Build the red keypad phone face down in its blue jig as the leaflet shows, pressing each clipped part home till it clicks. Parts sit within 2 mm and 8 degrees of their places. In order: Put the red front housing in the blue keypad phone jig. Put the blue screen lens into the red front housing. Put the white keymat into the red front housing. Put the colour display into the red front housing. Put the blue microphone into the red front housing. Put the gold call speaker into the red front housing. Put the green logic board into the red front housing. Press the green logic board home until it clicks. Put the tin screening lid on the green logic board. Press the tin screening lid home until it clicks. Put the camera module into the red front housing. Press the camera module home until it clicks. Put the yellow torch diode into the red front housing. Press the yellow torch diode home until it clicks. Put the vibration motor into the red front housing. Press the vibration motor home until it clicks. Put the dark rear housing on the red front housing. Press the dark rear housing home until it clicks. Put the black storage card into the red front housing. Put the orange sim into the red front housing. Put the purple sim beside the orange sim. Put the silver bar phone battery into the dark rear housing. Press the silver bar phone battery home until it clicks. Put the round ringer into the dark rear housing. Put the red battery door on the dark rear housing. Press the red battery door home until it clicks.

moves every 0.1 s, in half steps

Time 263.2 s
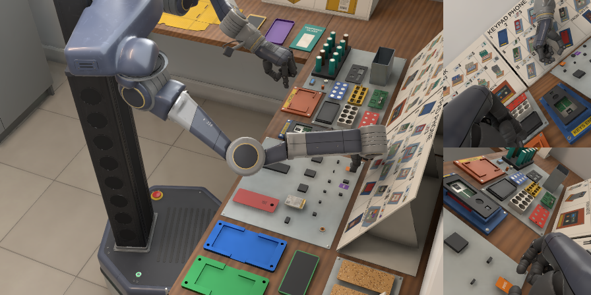C543 R569801542487599505529499596007t518531606i518564608m506543574r490540566l479539560e496755507 L529783609533592479422539549000t521456581i518452625m506456574r490460566l478462559e476750710

L517542431486502477500e490610446
L518544428485502474500e475608439
L516542435485502475500e463594441
L512538447487502479500e459576448
L507532464491502486500e466552463
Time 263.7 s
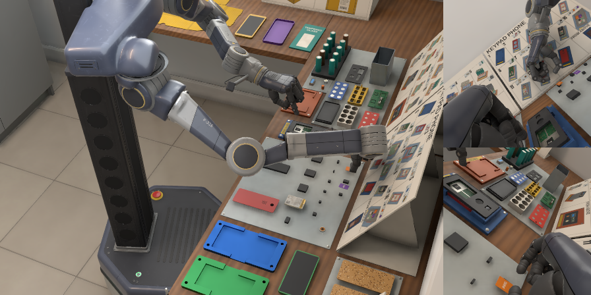C543 R569801542487599505529499596007t518531606i518564608m506543574r490540566l479539560e496755507 L534795591551580467433560544000t521456581i518452625m506456574r490460566l478462559e469776695

L504530480496500493500e477530476
L502530493e481516487
L500530500
L499518503
hold
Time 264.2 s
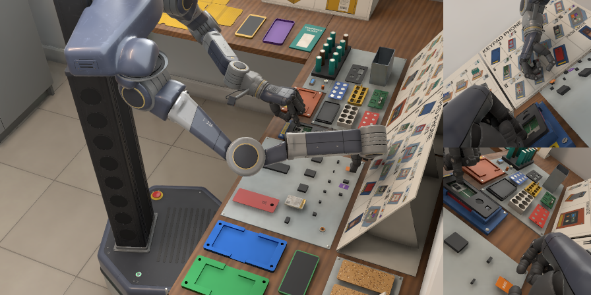C543 R569801542487599505529499596007t518531606i518564608m506543574r490540566l479539560e496755507 L535802588553578466435563542000t521456581i518452625m506456574r490460566l478462559e464781692

L496500501
hold
hold
L500500500
L500502500
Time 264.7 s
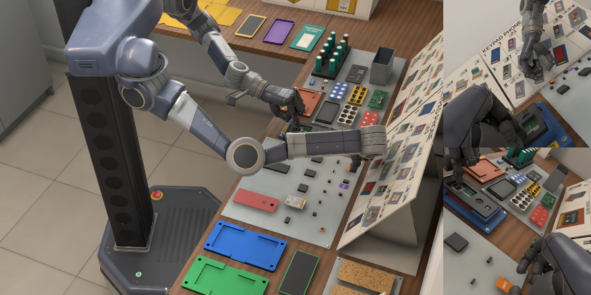C543 R569801542487599505529499596007t518531606i518564608m506543574r490540566l479539560e496755507 L535802588553578466435563542000t521456581i518452625m506456574r490460566l478462559e464781692

L497504499
L497502499500496500500
L497500499500494500500
L497500497500492500500
L498500494500492500500
